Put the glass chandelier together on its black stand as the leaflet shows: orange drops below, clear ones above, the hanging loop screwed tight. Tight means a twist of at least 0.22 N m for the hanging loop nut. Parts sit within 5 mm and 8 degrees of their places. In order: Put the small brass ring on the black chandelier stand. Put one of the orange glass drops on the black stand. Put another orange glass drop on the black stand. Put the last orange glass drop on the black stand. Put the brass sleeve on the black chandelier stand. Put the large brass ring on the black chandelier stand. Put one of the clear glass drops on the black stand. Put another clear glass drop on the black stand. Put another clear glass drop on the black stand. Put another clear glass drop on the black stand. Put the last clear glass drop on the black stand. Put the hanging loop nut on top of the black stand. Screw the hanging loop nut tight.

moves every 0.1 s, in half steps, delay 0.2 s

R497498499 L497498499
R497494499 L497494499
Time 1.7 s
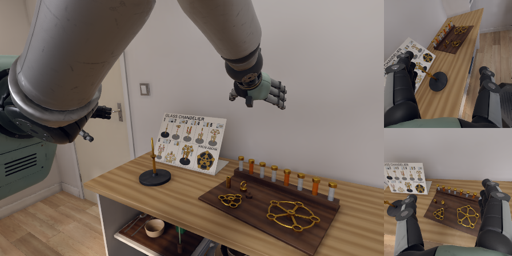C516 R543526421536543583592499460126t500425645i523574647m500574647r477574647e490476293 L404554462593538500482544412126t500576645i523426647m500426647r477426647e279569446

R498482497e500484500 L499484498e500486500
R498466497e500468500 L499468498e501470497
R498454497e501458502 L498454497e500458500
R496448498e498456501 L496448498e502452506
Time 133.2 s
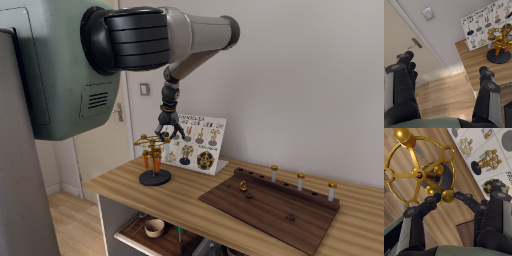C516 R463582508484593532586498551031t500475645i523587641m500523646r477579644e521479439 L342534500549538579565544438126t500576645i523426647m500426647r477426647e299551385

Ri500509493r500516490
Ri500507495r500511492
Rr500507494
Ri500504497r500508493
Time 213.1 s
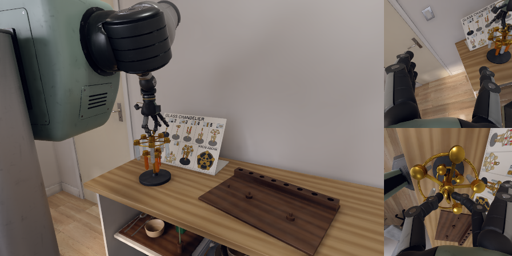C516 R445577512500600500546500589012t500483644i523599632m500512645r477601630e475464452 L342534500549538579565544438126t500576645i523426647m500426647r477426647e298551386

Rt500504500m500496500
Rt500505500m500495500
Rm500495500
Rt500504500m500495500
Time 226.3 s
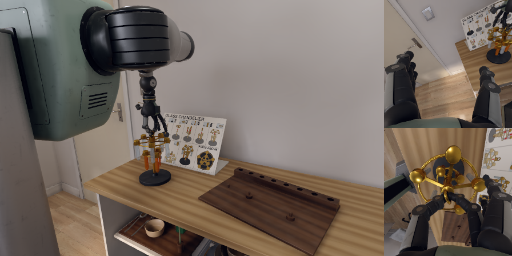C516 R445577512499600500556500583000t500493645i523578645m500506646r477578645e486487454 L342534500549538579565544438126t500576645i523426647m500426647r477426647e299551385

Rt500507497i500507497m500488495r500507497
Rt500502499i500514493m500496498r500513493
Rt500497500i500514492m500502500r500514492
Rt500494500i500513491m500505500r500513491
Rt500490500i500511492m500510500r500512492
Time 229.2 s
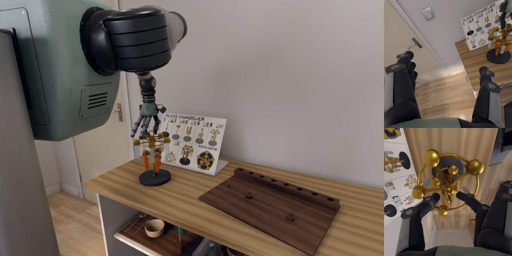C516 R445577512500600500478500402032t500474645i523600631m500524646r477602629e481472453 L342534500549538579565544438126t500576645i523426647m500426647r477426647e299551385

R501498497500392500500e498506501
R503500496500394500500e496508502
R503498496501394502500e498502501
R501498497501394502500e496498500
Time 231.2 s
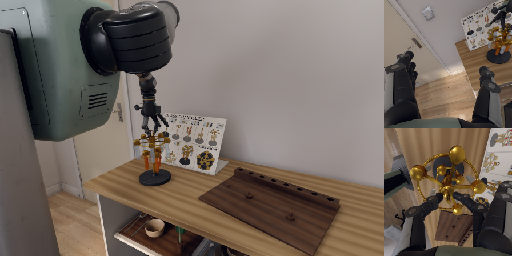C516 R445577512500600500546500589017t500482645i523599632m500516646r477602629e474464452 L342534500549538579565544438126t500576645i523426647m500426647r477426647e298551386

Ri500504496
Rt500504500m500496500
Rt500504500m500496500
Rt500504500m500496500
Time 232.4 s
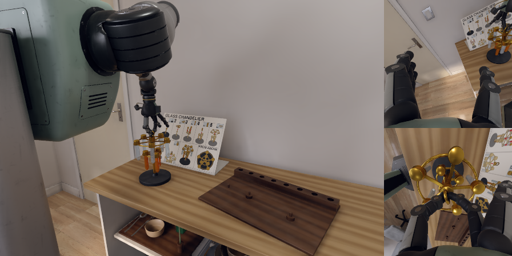C516 R445577512500600500554500584000t500491645i523598633m500505646r477602629e475465452 L342534500549538579565544438126t500576645i523426647m500426647r477426647e298551386

R501500497500608500500i500499501m500492497r500494505
R501500497500608500500m500493497r500494504
R501500497499608498500t500506498m500491497r500493505
R500500500499608498500t500507497i500500499m500490496r500493504
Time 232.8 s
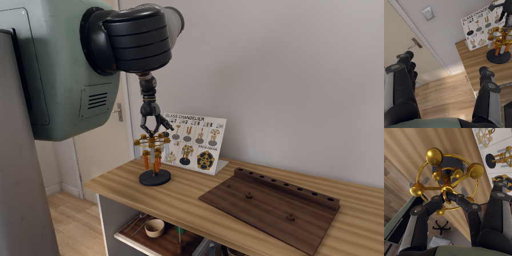C516 R445577512499600500595501531000t500491644i523593637m500505645r477596634e480471453 L342534500549538579565544438126t500576645i523426647m500426647r477426647e298551386

R500500500502608499500t500507497i500499501m500489495r500494504
R502498499502576499500t500507497i500498502m500488494r500494504
R502498499500532500500t500508496i500494504m500487493r500495503
Ri500496503m500486493r500493504
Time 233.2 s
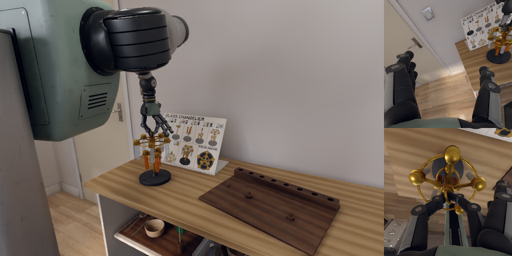C516 R445577512500600500589500455000t500493644i523594636m500505646r477588639e483477454 L342534500549538579565544438126t500576645i523426647m500426647r477426647e298551386

R502500499500500500500i500496503r500494503
Ri500497502r500495503
R502498499500516500500i500499500r500496502
R502500499500538500500
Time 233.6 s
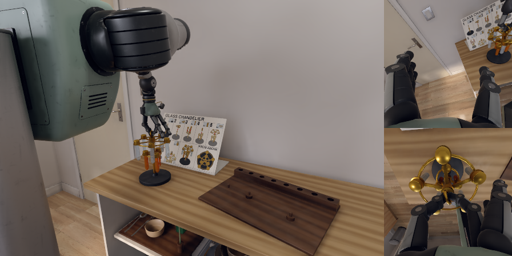C516 R445577512500600500586500449000t500492644i523589640m500505646r477581644e483477454 L342534500549538579565544438126t500576645i523426647m500426647r477426647e298551386

R502500499502550499500i500499500
R502500499502554499500i500495503
R502500499500554500500i500494504
R503500501500556500500i500495503
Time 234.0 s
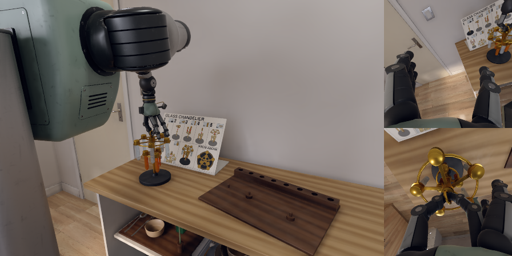C516 R445577512500600500564500423000t500492644i523586641m500506646r477578645e484480454 L342534500549538579565544438126t500576645i523426647m500426647r477426647e298551386

R503500501500556500500i500498501
R502500499500554500500e503508501
R504500498502554499500m500484492
R504500500502556499500i500499500e500500500
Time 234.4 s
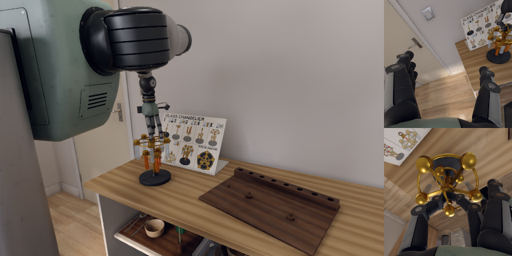C516 R445577512500600499533500406000t500493644i523582644m500506646r477578645e484482454 L342534500549538579565544438126t500576645i523426647m500426647r477426647e298551386

R504500500500556500500e496494500
R504500500500554500500
R504500500500544500500i500497501r500499500
R504502500500530500500e498502501
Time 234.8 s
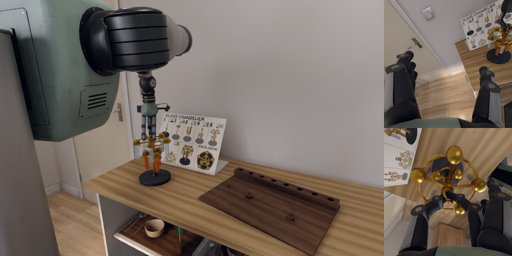C516 R445577512500600500488500401000t500492644i523581644m500507646r477578645e484482454 L342534500549538579565544438126t500576645i523426647m500426647r477426647e298551386

R504502498502522499500
R504502498502520499500e500496500
R501498497500496500500
hold
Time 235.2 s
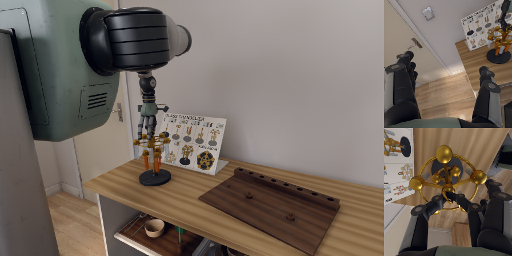C516 R445577512500600500472500404000t500492644i523578645m500507646r477577645e484482454 L342534500549538579565544438126t500576645i523426647m500426647r477426647e298551386

hold
R504498498501502502500
hold
R504498498500498500500m500484492r500501500
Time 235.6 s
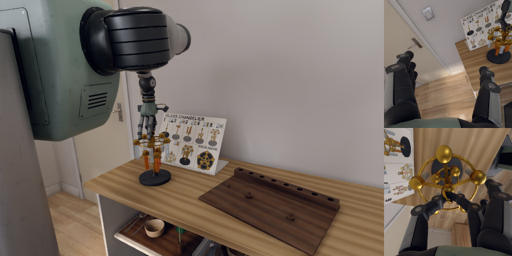C516 R445577512500600499476499403000t500492644i523578645m500507646r477577645e484481454 L342534500549538579565544438126t500576645i523426647m500426647r477426647e298551386

R504498498502482499500t500501498i500506497m500493495r500507497
R504498498503466501500t500488500i500516491m500509499r500517491
R504498498501464502500t500479501i500518489m500520500r500518489
R504498498500470500500t500478501m500522501r500517488
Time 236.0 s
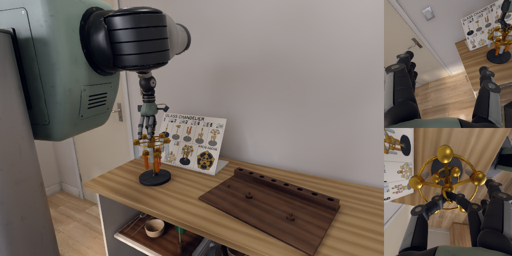C516 R445577512500600499489499401000t500491643i523584642m500507645r477585642e484480454 L342534500549538579565544438126t500576645i523426647m500426647r477426647e298551386

R498500496500480500500t500485501i500511492m500515501
R498498496500488500500t500493500i500508494r500507494
hold
hold
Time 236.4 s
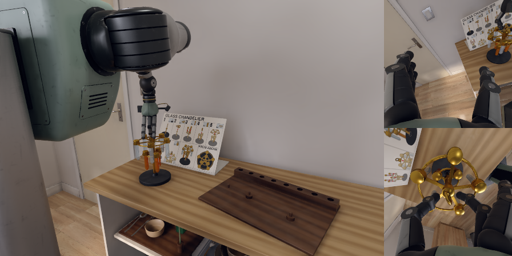C516 R445577512500600499505499400038t500471645i523600632m500527646r477600631e483479454 L342534500549538579565544438126t500576645i523426647m500426647r477426647e299551386

hold
R503496496
R503480496
R502460495
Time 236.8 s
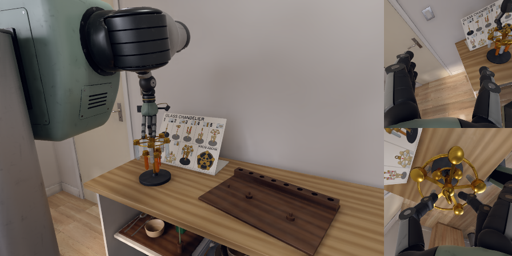C516 R445577512500600499506499400040t500470645i523603629m500528646r477603629e483479454 L342534500549538579565544438126t500576645i523426647m500426647r477426647e299551385

R503442487
R505432475500498500500
R510432453e538442479
R514442433e552448474
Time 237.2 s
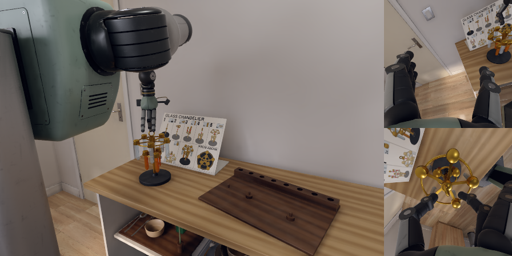C516 R445566510500600499506499400040t500470645i523603629m500528646r477603629e486471452 L342534500549538579565544438126t500576645i523426647m500426647r477426647e299551385

R515448423e554446469
R515456423e546446466
R512468438e534464474
R507482461e521484485
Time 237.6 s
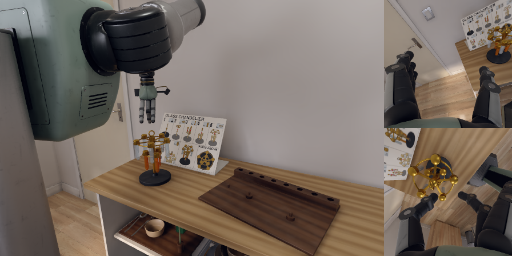C516 R448554493500600500507500400040t500470645i523603629m500528646r477603629e498459445 L342534500549538579565544438126t500576645i523426647m500426647r477426647e298551386

R505492482
hold
hold
hold
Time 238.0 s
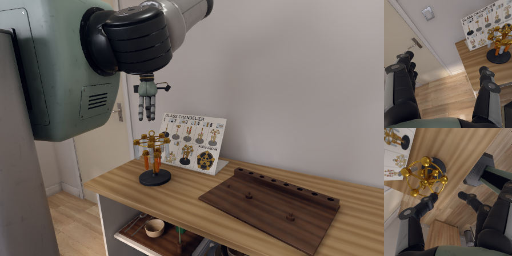C516 R449552490500600499507499400040t500470645i523603629m500528646r477603629e501457443 L342534500549538579565544438126t500576645i523426647m500426647r477426647e298551386

hold
hold
hold
hold
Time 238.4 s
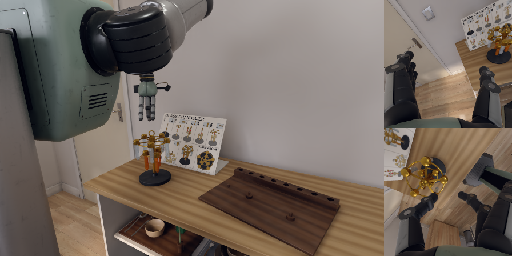C516 R449552490500600499507499400040t500470645i523603629m500528646r477603629e501457443 L342534500549538579565544438126t500576645i523426647m500426647r477426647e298551386

hold
hold
hold
hold
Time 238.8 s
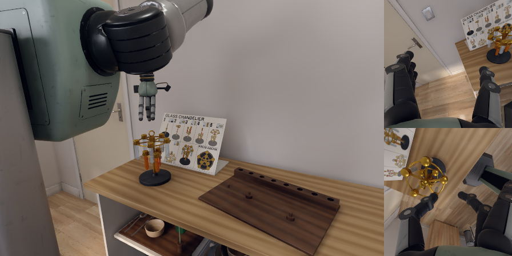C516 R449552490500600499507499400040t500470645i523603629m500528646r477603629e501457443 L342534500549538579565544438126t500576645i523426647m500426647r477426647e298551386

hold
hold
hold
hold
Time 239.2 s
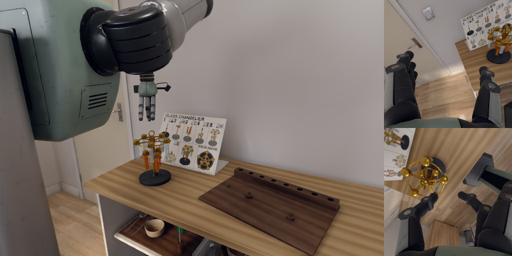C516 R449552490500600499507499400040t500470645i523603629m500528646r477603629e501457443 L342534500549538579565544438126t500576645i523426647m500426647r477426647e298551386

done
